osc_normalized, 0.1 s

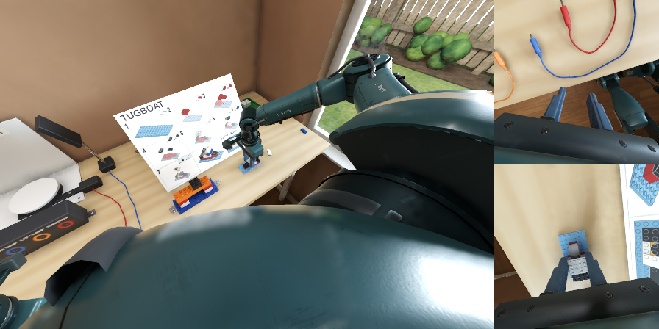R 411 -303 810, 0 0 -100, 100 -3 0, 31. L 294 299 869, 0 -2 -100, -52 -85 2, 38. Base. Head -37 54. Camera 87 -44 1348, 47 -36 -80, -61 -79 0

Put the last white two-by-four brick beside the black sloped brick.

[0.000, 0.000, 0.000, 0.000, 0.000, 0.000, 1.00, 0.000, 0.000, 0.000, 0.000, 0.000, 0.000, 0.31, 0.000, 0.000, 0.000, 0.000, 0.000]
